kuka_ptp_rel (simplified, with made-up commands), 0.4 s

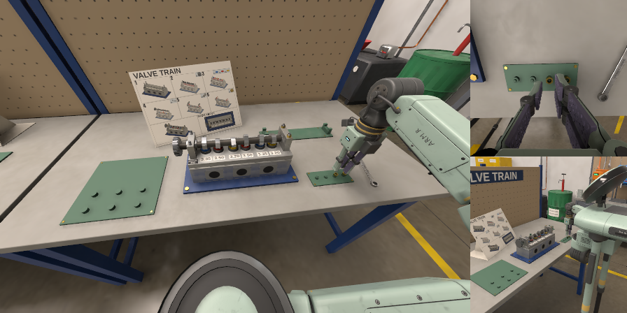R joints 101 104 -79 94 -75 100 -3, 544 -409 63, 0 0 -100, -2 -100 0, 20. Torso joints 586. Base. Head -7 45. Camera 237 -10 458, 70 -9 -70, -12 -99 0

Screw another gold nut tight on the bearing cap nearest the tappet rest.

PTP_REL {A1 0.12, A2 -0.62, A3 -0.58, A4 0.10, A5 -0.40, A6 -0.45, A7 -1.10}
